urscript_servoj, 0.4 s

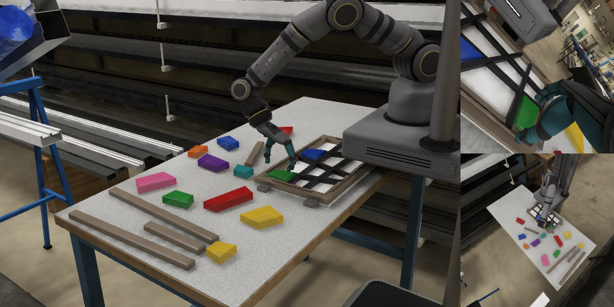R joints -54 50 -19 89 -140 -78 19, 300 290 56, 0 3 -100, -100 5 0, 63, tips 13 0 104, 18 76 105, 3 76 105. Torso joints 580. Base. Camera -336 1242 575, 59 -70 -39, -77 -63 -4
servoj([-0.9418, 0.8778, -0.3239, 1.5516, -2.4510, -1.3581, 0.3401])
rq_move(56)
set_thumb([0.013, 0.000, 0.104])
set_index([0.018, 0.076, 0.105])
set_middle([0.003, 0.076, 0.105])
set_torso([0.580])
set_base([0.000, 0.000, 0.0000])

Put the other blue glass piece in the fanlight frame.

servoj([-0.7193, 0.9129, -0.4078, 1.5016, -2.2080, -1.3188, 0.5714])
rq_move(44)
set_index([0.018, 0.078, 0.105])
set_middle([0.003, 0.079, 0.105])
